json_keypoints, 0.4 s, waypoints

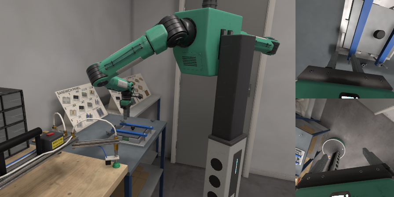R 285 -488 462, 0 0 -100, -35 -94 0, 110. L 508 184 98, 0 0 -100, -54 84 0, 40. Base. Camera -576 971 550, 72 -65 -24, -66 -75 2
{"right": {"points": [285.8, -488.5, 581.7, 307.8, -427.2, 461.7, 262.6, -549.1, 461.6]}, "left": {"points": [508.9, 183.9, 217.6, 492.3, 209.4, 97.8, 524.5, 158.8, 97.5]}, "base": [0.0, 0.0, 0.000]}

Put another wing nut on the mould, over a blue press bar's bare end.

{"right": {"points": [285.6, -488.6, 581.6, 307.7, -427.4, 461.7, 262.5, -549.3, 461.5]}, "left": {"points": [509.4, 195.8, 243.4, 493.3, 222.1, 123.6, 523.9, 170.5, 123.2]}, "base": [0.1, 0.0, 0.000]}
